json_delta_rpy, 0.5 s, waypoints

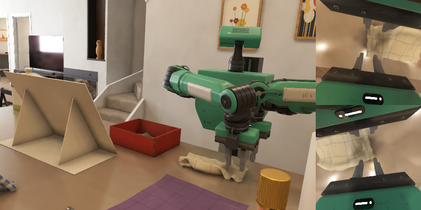R 596 214 972, -22 0 -98, 1 100 0, 31. L 506 220 972, 5 0 -100, -1 -100 0, 30. Base. Camera 1329 427 1286, -81 -55 -20, -57 82 6

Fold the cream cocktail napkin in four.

{"right": {"position": {"x": 13.1, "y": -54.7, "z": 13.8}, "rotation": {"roll": 0.5, "pitch": -1.0, "yaw": 5.5}}, "left": {"position": {"x": 0.0, "y": 0.0, "z": -0.1}, "rotation": {"roll": 0.0, "pitch": 0.0, "yaw": -0.5}}}
